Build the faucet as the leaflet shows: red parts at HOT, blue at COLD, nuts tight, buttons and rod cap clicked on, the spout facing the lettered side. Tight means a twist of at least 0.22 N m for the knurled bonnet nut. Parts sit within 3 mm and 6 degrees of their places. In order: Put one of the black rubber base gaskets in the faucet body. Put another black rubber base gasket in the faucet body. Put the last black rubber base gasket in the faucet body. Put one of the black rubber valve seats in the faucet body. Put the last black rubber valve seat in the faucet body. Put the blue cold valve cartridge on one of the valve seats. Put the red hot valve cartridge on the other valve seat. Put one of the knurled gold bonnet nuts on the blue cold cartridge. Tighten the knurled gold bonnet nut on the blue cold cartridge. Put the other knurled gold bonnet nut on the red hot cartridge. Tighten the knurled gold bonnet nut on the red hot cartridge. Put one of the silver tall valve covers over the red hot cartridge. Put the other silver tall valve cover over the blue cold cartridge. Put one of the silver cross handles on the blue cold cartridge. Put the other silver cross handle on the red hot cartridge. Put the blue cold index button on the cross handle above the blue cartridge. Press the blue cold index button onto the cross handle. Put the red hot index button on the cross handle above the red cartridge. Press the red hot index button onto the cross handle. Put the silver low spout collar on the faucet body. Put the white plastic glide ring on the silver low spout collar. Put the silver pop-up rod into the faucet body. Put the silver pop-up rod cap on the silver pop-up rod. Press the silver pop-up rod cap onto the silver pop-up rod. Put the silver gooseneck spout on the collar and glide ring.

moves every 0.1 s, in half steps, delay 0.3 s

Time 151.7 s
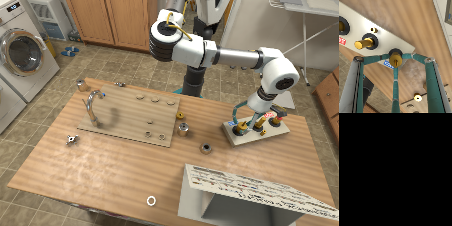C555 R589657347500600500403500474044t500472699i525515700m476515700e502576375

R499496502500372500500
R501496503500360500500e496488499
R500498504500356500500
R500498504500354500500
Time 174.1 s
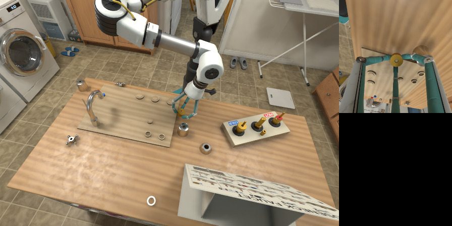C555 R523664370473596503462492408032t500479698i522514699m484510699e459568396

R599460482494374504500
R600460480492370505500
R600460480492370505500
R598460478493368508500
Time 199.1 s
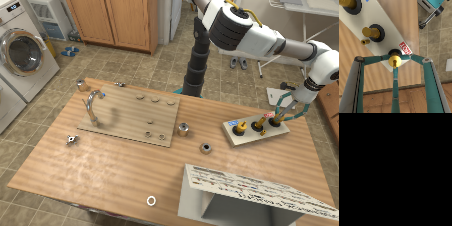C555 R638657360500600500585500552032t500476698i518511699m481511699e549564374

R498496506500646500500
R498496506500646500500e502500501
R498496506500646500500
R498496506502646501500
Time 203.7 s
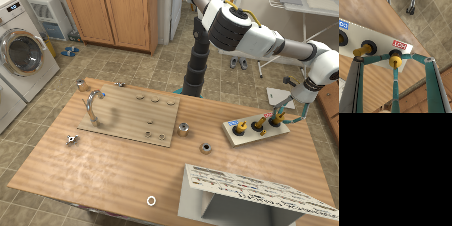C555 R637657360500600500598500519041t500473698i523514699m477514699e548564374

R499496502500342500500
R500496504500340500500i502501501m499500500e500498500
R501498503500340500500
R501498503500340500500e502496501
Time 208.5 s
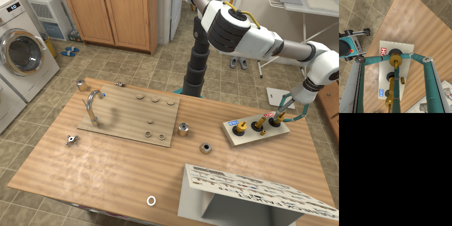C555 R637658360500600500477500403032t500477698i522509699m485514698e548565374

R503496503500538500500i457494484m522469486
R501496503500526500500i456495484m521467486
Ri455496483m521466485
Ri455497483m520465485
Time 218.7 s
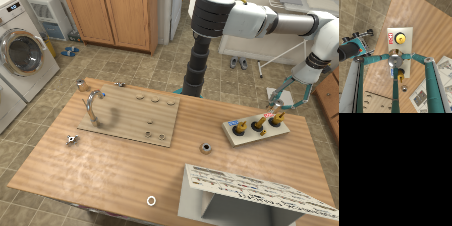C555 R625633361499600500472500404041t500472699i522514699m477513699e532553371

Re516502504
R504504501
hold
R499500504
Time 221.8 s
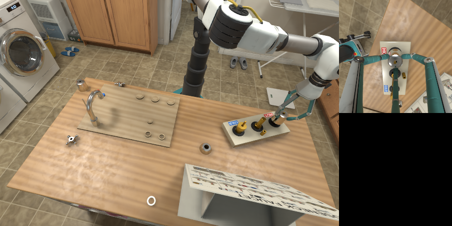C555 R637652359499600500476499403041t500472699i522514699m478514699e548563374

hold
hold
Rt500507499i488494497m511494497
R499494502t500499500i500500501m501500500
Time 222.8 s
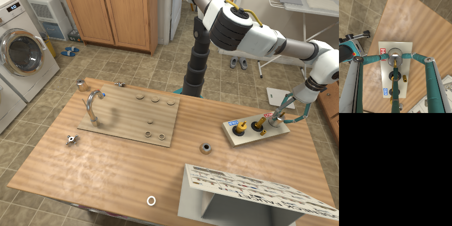C555 R637656359498600499476499403045t500470699i525515700m476514699e549564375

Rt500498500
R500496504m498500500
hold
hold
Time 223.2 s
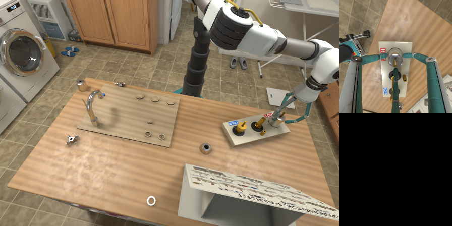C555 R637656359498600499476499403054t500466699i528517700m472517699e549564375

R499472502t500499500i501501500m499500500
R498446506
R481418521501500498500
R460412543e446456486
R435432563e423458483
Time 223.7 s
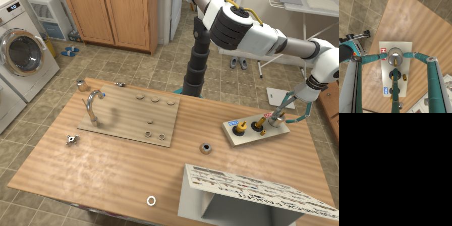C555 R637654360498600499476499403056t500465699i530517699m470517699e549564375

R422462575501500498500
R431498568
R451518550
R475520527
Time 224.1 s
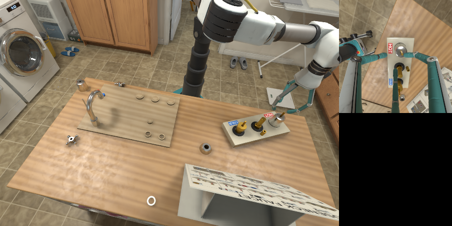C555 R631642366499600499476499403057t500465699i530518699m470517699e542557373

R491512514
hold
hold
hold
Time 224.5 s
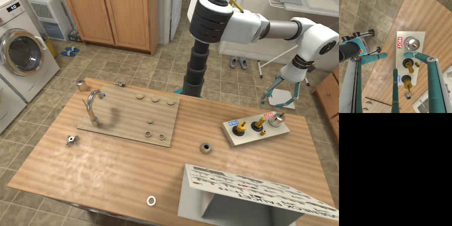C555 R623644373500600500476500403057t500465699i530518699m470517699e532557371

hold
B497502496
B489508483
B477518464
B467527448
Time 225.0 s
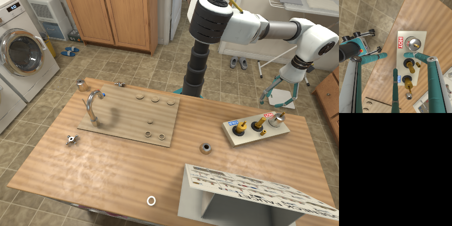C555 R623644373500600500476500403057t500465699i530518699m470517699e532557371

B461532438
B460533437
B464530443
B472522455
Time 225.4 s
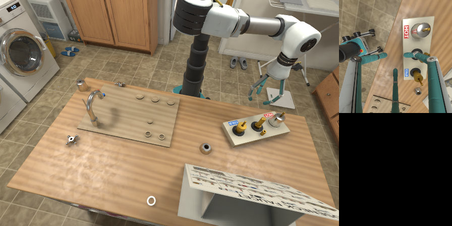C555 R609644380500600500465500406057t500465699i530518699m470517699e522557384

B483512473
hold
hold
hold
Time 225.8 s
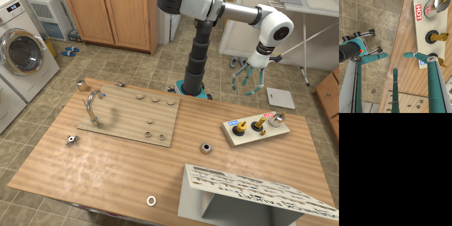C555 R595644392500600500452499412057t500465699i530518699m470517699e507557411

hold
hold
hold
hold
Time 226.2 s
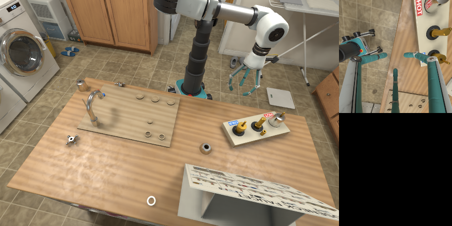C555 R592645392500600500451500413057t500465699i530518699m470517699e504557414

hold
hold
hold
R479492505
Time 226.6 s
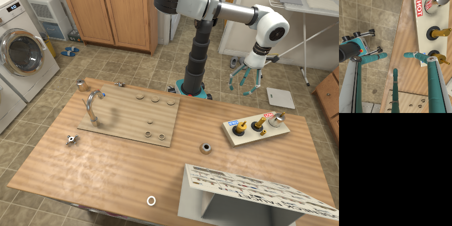C555 R593644392500600500451500413057t500465699i530518699m470517699e505557414

R452486507
R412488511
R380494516
R360502519e369502544
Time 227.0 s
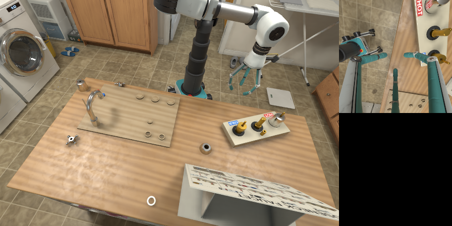C555 R592644392500600500451500413057t500465699i530518699m470517699e505557414

R351506520500502500500e361500556
R351506520e366496564
R351506520e367502573
R352504518e372504582
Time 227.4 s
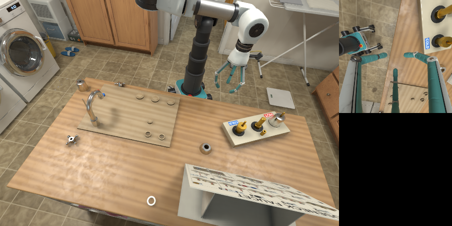C555 R573643394500600500451500413057t500465699i530518699m470517699e488557418

R349506519
R349506519
R349506519501502503500
R351506520
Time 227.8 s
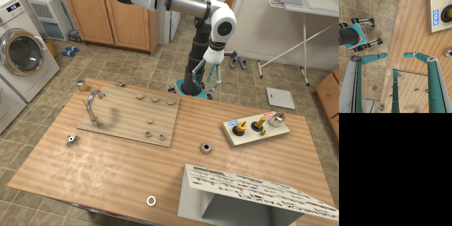C555 R549645397501600500451500413057t500465699i530518699m470517699e467557429

R351506520
R351506520
R349506519
R349506519
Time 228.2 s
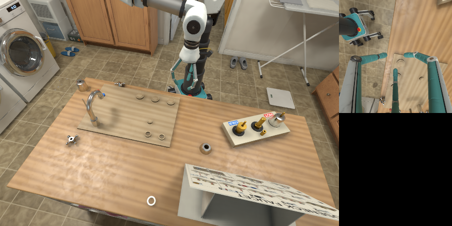C555 R524646400500600500450500413057t500465699i530518699m470517699e449558445

R349506519e443506615
R349506519500502500500e453506612
R349506519e460508609
R349504519e469508602
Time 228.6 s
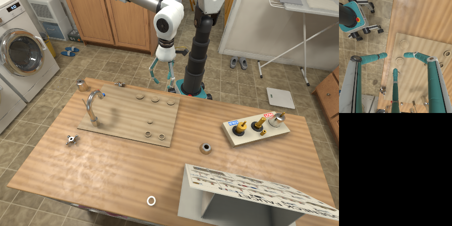C555 R500647402500600500450500413057t500465699i530518699m470517699e436559464

R351506520
R351506520
R349506519499502502500
R349506519
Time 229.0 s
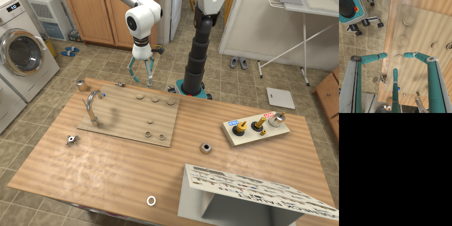C555 R475649405501600500449500414057t500465699i530518699m470517699e429560481

R349504519e493504557
R349506519e494506543
R349506519e496508537
R349506519e498504523
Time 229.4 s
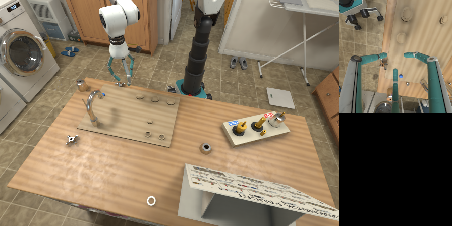C555 R451650408501600500449500414057t500465699i530518699m470517699e426560494

R349504519499502502500e499502515
R350504517e500504500
R351504520
R354506519
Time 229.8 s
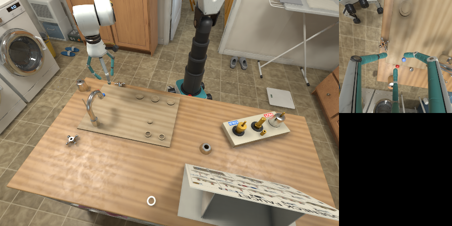C555 R426652411501600500449500414057t500465699i530518699m470517699e425561502

R362508518
R394516515
R430524510
R466522506
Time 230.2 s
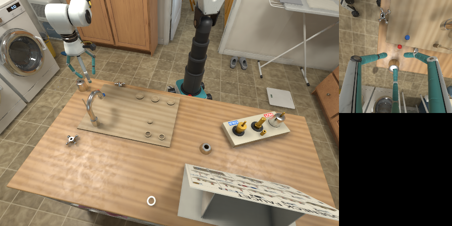C555 R402653413501600500448500415057t500465699i530518699m470517699e425561502

hold
hold
hold
hold
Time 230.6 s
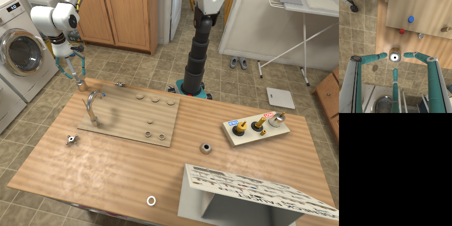C555 R390657415501600500448500415057t500465699i530518699m470517699e425561499

hold
hold
R506496502
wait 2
R504498501
hold
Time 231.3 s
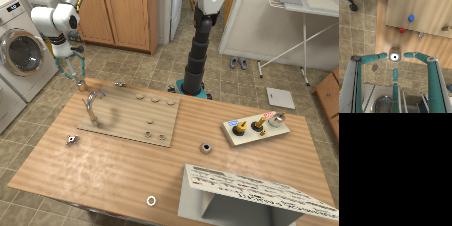C555 R390657415500600500448500415057t500465699i530518699m470517699e426561499

hold
R503518503
R502538505
R502550505
R503546503
R503530503500502500500
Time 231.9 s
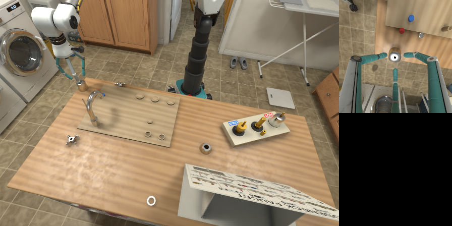C555 R390658415500600500448500415057t500465699i530518699m470517699e426561498

hold
R503502503
R503498503500500500500
hold
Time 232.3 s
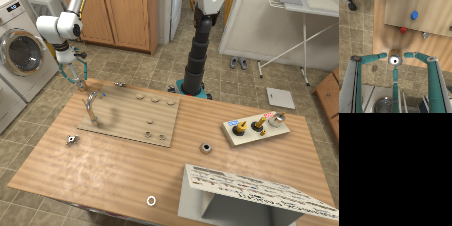C555 R390665415500600500448500415057t500465699i530518699m470517699e426561496

hold
Rt500504500i496497500m504498500
hold
Rt500504500i496497500m504498500
Rt500504500i496497500m504498500
Rt500504500i496498500m504498500
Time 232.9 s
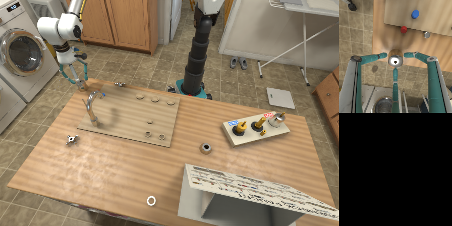C555 R390666415500600500447500415056t500465699i530517699m470517699e426561496

Rt500504500i496498500m504498500
Rt500499500i500501500m501500500
Rt500506499i492495498m508495498
Rt500512497i484490495m515491495
